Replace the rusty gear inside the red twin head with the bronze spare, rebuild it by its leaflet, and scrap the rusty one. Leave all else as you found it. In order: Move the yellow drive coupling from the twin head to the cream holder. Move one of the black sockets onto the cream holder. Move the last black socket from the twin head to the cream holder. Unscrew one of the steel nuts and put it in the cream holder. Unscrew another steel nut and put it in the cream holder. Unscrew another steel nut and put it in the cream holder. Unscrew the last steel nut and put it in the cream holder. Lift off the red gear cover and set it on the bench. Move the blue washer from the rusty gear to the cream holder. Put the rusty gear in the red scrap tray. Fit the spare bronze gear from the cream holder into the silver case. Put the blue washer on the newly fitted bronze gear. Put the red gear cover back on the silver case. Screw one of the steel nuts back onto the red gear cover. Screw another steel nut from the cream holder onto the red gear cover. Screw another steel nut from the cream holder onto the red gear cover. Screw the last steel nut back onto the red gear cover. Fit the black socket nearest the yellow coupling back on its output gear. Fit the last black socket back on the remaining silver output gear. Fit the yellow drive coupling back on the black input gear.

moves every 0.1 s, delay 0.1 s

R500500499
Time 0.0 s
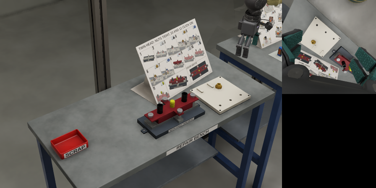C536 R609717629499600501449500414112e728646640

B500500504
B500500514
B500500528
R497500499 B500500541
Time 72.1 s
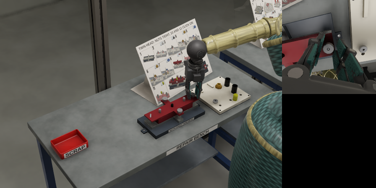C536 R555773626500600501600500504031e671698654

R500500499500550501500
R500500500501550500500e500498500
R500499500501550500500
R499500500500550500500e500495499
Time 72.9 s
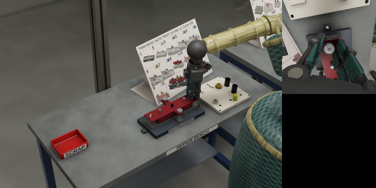C536 R555773626500600501509501400031e671694653

R499500500501550500500
R499500499501550500500e499495499
R500500499500549500500
R500499500500550501500e500495498
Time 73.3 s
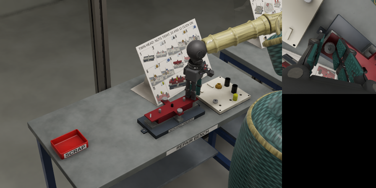C536 R555773626500600501437501422031e670692653

R499499500500550501500
R500500499500550500500e499495499
R500499499500542500500
R500500500500523500500
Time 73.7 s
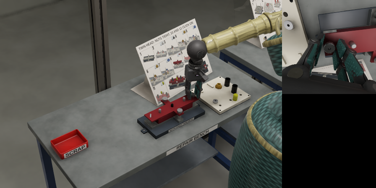C536 R555773626500600501401500486031e670689652

R500500500
hold
hold
R500499499500500500469
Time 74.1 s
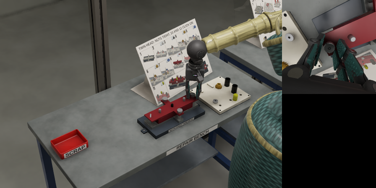C536 R555773626500600501400500507031e670688652

hold
hold
R500500500
R501500501500492500500
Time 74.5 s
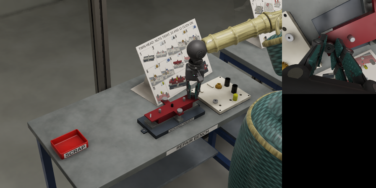C536 R555773625500600501400500507020e670688652

R501500501500473500500e502506501
R501500501500457500500
R501500501500450500500e501508502
R501500501500449500500
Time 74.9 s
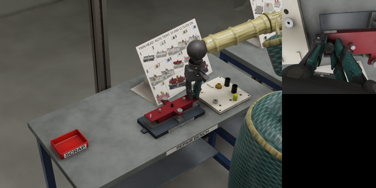C536 R555773625500600500408500462020e670689652

R501500501500449500500e501506501
R501500501500449499500e501508502
R501500501500450499500
R501500501500450500500e501505501
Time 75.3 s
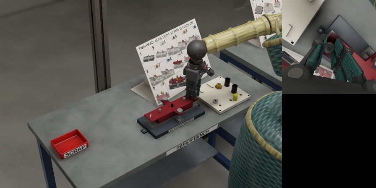C536 R555773625500600500460500408020e671693653

R501500501500449500500e502508502
R501500501500449499500
R501500501500449499500e499504501
R501500501500449499500e502508502
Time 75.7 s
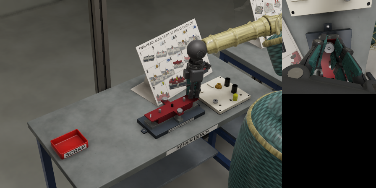C536 R555773625499600501534501406020e671695653

R501500501500450499500
R501500501500449499500e500504501
R501500501500449499500
R501500501500449499500e499504501
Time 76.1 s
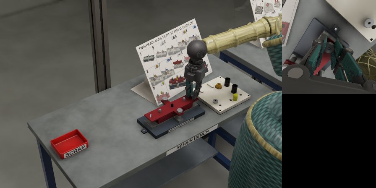C536 R555773625499600501590501456020e671697654

R501500501500449499500
R501500501500449499500e499505501
R501501501500449499500
R501501501500450499500e499505501
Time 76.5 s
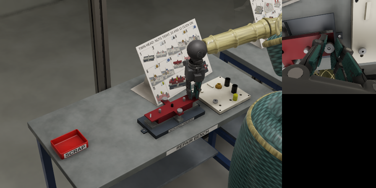C536 R555773625499600501595501530020e672699654

R501501501500450499500
R501501501500449499500e499505501
R501501501500449499500
R501501501500454499500e499505501
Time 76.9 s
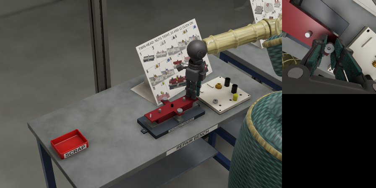C536 R555773625499600500549500587020e672701654

R501501501500472499500
hold
hold
R501501501501500500511
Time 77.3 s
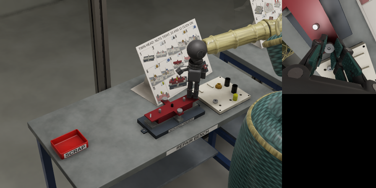C536 R555773625499600500517500599020e672702655

hold
R500500500500500499500
hold
hold
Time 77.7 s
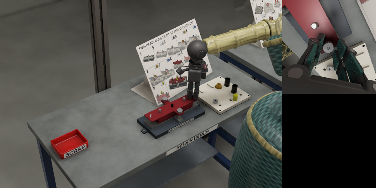C536 R555773626500600501517499599031e672702655

R500500500500513500500
R500500500500533500500e500499500
R500499499501546500500
R499499499501550500500e500497500
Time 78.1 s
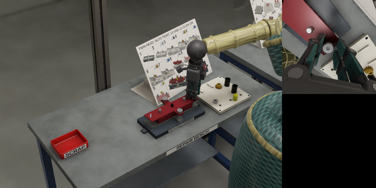C536 R555773626500600501548500588031e672702655

R499499499500550501500
R500500500500550500500e500496499
R500500500500550500500
R500500499501550500500e499495499
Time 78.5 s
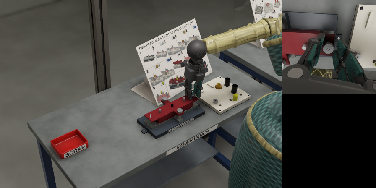C536 R555773626500600501595500530031e671700654

R500499499501550500500
R500500499500550500500e500498500
R499500500500550501500
R500500500500550500500e500496499
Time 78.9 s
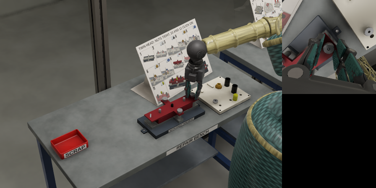C536 R555773626500600501590500456031e671698654

R500499499500550500500
R500499500501550500500e499496499
R500499500501550500500
R500500500500550500500e499495499
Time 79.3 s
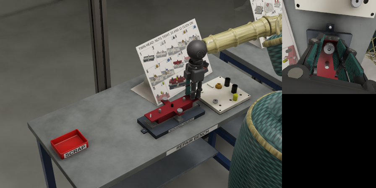C536 R555773626500600501535501406031e671696653

R499500499500550500500
R499500499500550500500e499495499
R499499499500549500500
R500499499500550500500e500496499
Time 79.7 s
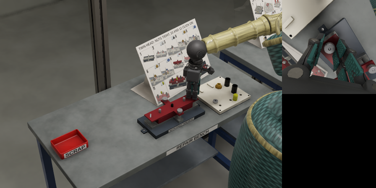C536 R555773626500600501461500408031e671693653

R500500500501550500500
R500500500501550500500e500496499
R499499499500550501500
R500500499500550501500e500494498
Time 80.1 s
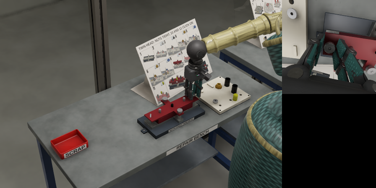C536 R555773626500600501408500461031e670691652

R500500500500540500500
R500499500500521500500
hold
R500500499
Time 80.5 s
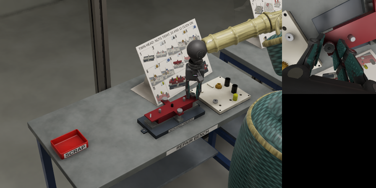C536 R555773626500600501400500507031e670688652

hold
R499500500500499500469
hold
hold
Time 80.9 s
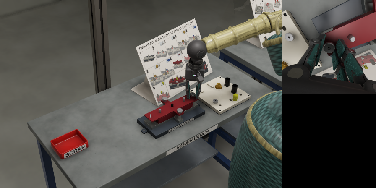C536 R555773626500600501400499506022e670688652

hold
R500499500
R500497500
R501495501500491500500e502502500
R501495501500471500500e503506501
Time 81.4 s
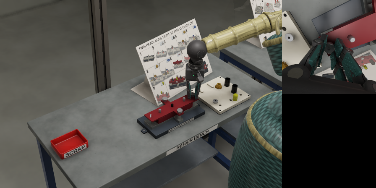C536 R555773625499600500400499504020e670688652

R501495501500456499500e501504501
R501495501501450499500e501504501
R501495501501449500500e502505501
R501495501500450500500e501505501
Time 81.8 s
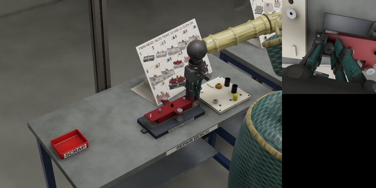C536 R555773625499600501418500443020e671691652

R501495501500450499500e500503501
R501495501501449499500e501504501
R501495501501449500500e502505501
R501495501500449500500e502505501
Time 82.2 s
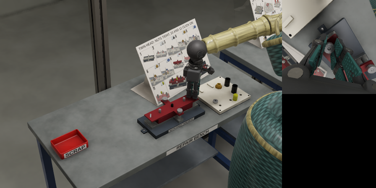C536 R555773625499600501480500402020e671694653

R501495501500449499500e501503501
R501495501501449499500e500504501
R501495501500449500500e501502500
R501495501500450500500e500503500
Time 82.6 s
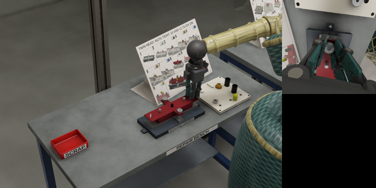C536 R555773625499600500553501415020e671696654

R501495501501450499500e500504501
R501496501501449499500e500504501
R501496501500449500500e501502500
R501496501500449500500e501502500
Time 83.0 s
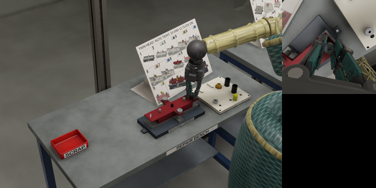C536 R555773625499600500597501475019e671698654

R501496501501449499500e500504501
R501496501501449499500e500504501
R501496501500450500500e501502500
R501496501500450500500e500503500
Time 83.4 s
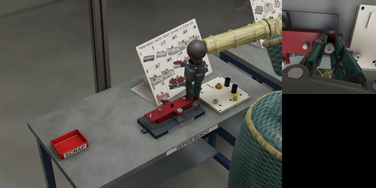C536 R555773625499600500587500549019e672700654

R501496501501449499500e500504501
R501496501500449499500e500503501
R501496501500456500500e500502500
R500498500501474500500e500501500
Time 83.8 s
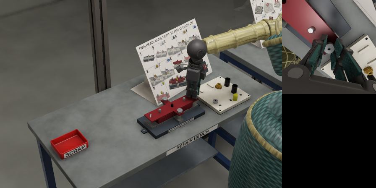C536 R555772625500600500531500595019e672702655

R500499500
hold
hold
R501492500
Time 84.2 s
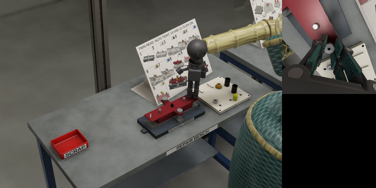C536 R555772625499600501517499599019e672702655

R502485501500504500500
R507484502500522500500
R513487504500542500500e514495496
R523492507500552500500e526499494
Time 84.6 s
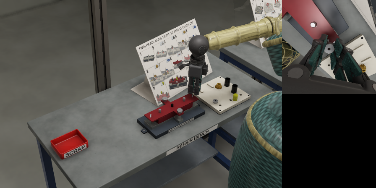C536 R557767626499600501539499592019e674700654

R533495510500555500500e536502491
R538497511500555500500e541507490
R539498511500555499500e542509489
R539502511500556499500e541511487
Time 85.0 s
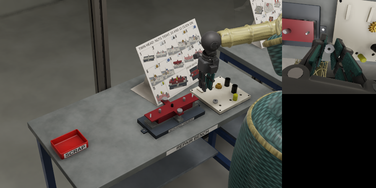C536 R572765631499600501594501533019e689701650

R537505511500556499500e540515487
R533512509500555500500
R527520507501554499500
R518526505501545499500
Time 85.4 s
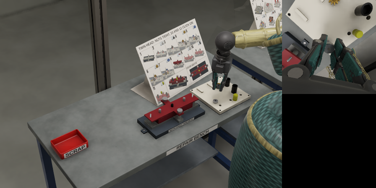C536 R587769635499600501588501452019e706707644

R510529503500533500500
R504529500500518500500
R501526499e499511502
R499519500e498508502
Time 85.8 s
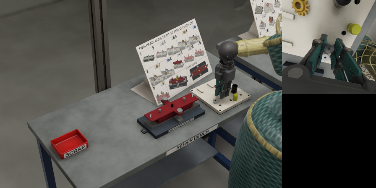C536 R591782636500600501561501420019e711712642

R500512500
R500505499
hold
R499500499
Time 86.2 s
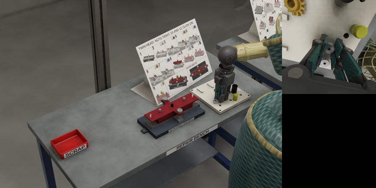C536 R591786637500600501561501421019e711714643

hold
R499500499500500500518
hold
hold
hold
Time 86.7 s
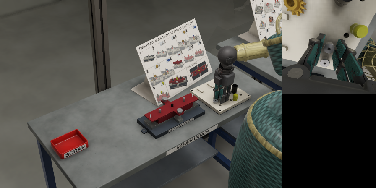C536 R591786636500600501561501420038e711714643

R500498500
R500487500
R499473499500502500500
R496464497500510500500
